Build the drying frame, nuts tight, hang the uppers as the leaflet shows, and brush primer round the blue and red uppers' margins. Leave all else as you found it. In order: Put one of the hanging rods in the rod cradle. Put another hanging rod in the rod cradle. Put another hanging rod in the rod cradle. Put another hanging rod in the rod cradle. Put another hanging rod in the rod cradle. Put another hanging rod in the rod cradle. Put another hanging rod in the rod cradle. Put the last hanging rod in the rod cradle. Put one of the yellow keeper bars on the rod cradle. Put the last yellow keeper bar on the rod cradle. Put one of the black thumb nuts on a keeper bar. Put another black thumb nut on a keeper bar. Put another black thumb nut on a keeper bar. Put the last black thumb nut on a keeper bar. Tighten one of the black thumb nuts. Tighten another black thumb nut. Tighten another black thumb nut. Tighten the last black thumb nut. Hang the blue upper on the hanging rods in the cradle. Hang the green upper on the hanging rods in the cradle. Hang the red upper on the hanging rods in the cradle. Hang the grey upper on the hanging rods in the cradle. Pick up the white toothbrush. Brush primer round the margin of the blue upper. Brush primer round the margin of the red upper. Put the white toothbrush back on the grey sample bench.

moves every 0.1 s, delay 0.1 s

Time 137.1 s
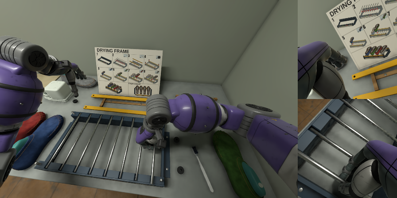C548 R507620292546588491412547507005t516536624i524556626m507556626r489543556e579574295 L424582346500600500512500401096t515512623i521394624m504394625r488393622e403576265 E493549

R500506506
R500505505503500500500
R500506501506500499500
R500504499
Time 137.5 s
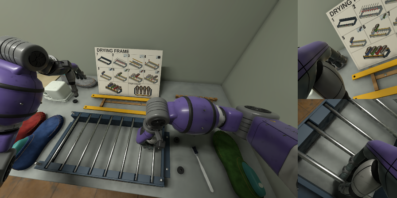C548 R507624294546588494412547507005t516536624i524556626m507556626r489543556e579575294 L424582346500600500512500401096t515512623i521394624m504394625r488393622e403576264 E493549

hold
R500501500500500500500
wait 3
Li499500500m500510500r500504501
Li497500500m500534493r500524499
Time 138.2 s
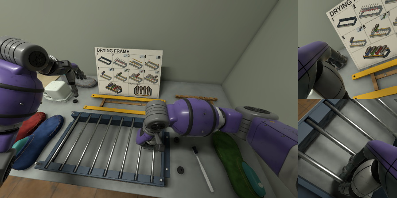C548 R506624294547588496412547509005t516536624i524555626m507555625r489543556e579575294 L424582346500600500512500401096t515512623i521394624m504394625r488393622e403576265 E493549

Li495500500m501555471r501558481
Li495500500m502550457r502560455
Lm502528461r503540449
hold
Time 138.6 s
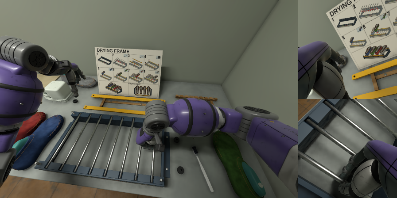C548 R506624294547588496412547509005t516536624i524555626m507555625r489543556e579575294 L424582346500600500512500401075t515512623i517395624m505448600r488448604e403576265 E493549

Lm500502492
Lm500501494r500500495
Lm500500496r500499496
hold
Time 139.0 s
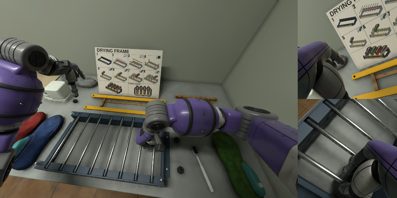C548 R506624294547588496412547509005t516536624i524555626m507555625r489543556e579575294 L424582346500600500512500401072t515512623i515395624m506457577r490461569e403576265 E493549

hold
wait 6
Rt501511497i499495498m499495498 Lt500496501i500509502
Rt500502500i500499500m500499500 Lt500491502i500515502
Rt500499500i500501500m500501500 Lt500489501i500516497
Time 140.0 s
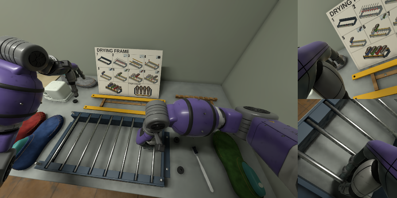C548 R506624294547588496412547509005t516536624i524555625m507555625r489543556e579575294 L424582346500600500512500401070t515512623i515396624m506456575r490460566e403576265 E493549

Rt500499500i500502500m500502500 Lt500488500i500512493
Rt500499500i500502500m500503500 Lt500490496i500510485
R500501500t500498500i500503500m500503500 Lt500490491i501511486
Rt500494499i500507500m500509500r500499502 Lt500488483i501510490
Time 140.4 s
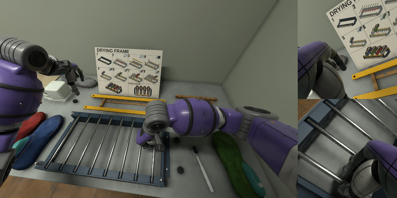C548 R507624294547588496412547509009t516533625i524557626m507556625r489543556e579575294 L424582346500600500512500401045t515497624i515416618m506456575r490460566e403576265 E493549

Rm500511500r501498506 Lt501490486i501503496
Rt499498500m499512500r501497507 Lt501489490i501502499
Rt499500500m499512500r501498506 Lt500496497i500503500
Rm499512501r500499504 Lt500497499
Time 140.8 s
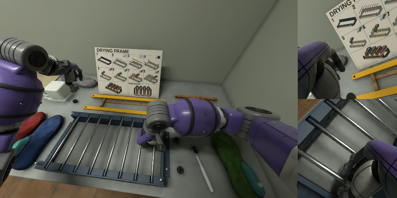C548 R507624294546589496412546509018t516528624i524564626m507559624r490541561e580575293 L424582346500600500512500401028t516483608i517424608m506456575r490460566e403576265 E493549

Rm499513502r500500503 Li500501499
Rm499514502 Lt500495498i501505498m500500498r500500499
Rm499514502 Lt500498500i500501500m500500499r500500501
Rm499515502 Lt500499500i500503500r499500500
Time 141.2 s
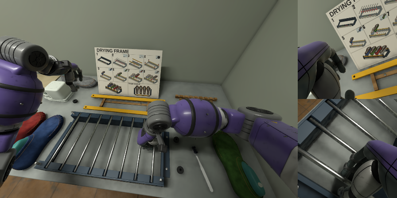C548 R507624293546589496412546508018t515529624i524564626m506560624r490540566e580575293 L424582346500600500512500401022t516480606i517428607m506456574r490460566e403576265 E493549

Rm499515502 Li499498501m500500501r500500501
Rm500516502
Rm500516502 Li500498500
R494498502m500517503 L501504501
R494486502 L509516502500502500500
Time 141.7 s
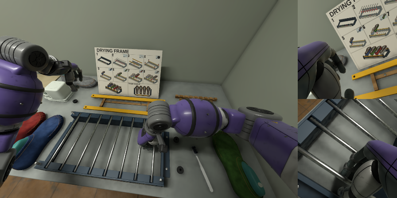C548 R508624293546589496412546508019t515529624i524564626m506562624r490540566e580575293 L424582346500600500512500401021t516479606i517428608m506456574r490460566e403576265 E493549

R495475504500500499500m500515502 L518529503500504500500
R500470513500500501500m500504500 L526537504500506500500
R505471524500501505500m500491499 L532541503500506500500
R507480537501502508500m500487499 L532543503500506500500
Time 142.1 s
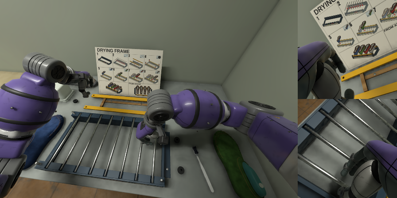C548 R507613297544590496411544509027t515529624i524564626m506578627r490540566e580572296 L433595347500600500506500400021t516479606i517428607m506456574r490460566e407581263 E493549

R508489546502502511500m500489499 L532545504500506500500
R508493550502502512500m500494499 L531544504500506500500
R509494550502502512500 L531542503500506500500
R509494550502502512500 L531543503500506500500
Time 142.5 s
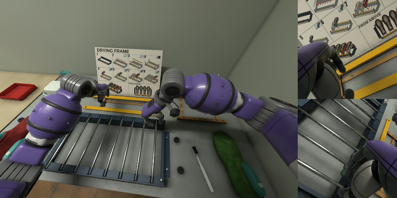C548 R510609316529596497405529512021t515529624i524564626m506565625r490540566e587567295 L446614349500600499497499400021t516479606i517428607m506456574r490460566e414588261 E493549

R509495548502502512500 L530543503500506500500
R507496540502502510500e504495500 L525536503500505500500
R505496531502501507500 L520528502500504500500
R502498516501501504500 L510513501
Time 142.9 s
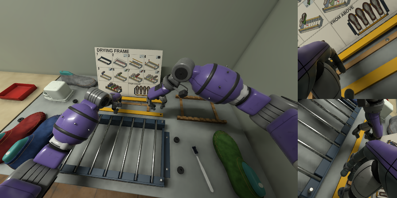C548 R513606335514599499402513516020t515529624i524564626m506564625r490540566e590565294 L458630350499600499489499401021t516479606i517428607m506456574r490460566e422593260 E493549

L503504500501501499500
R500500499
L499500499500500500500
hold
